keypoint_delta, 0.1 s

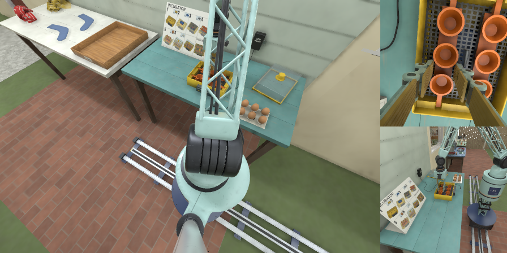R 138 665 832, 0 100 0, -50 0 -86, 46. Base. Camera 736, 0 87 49, 100 0 0

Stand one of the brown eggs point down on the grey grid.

R500494500 B500500500
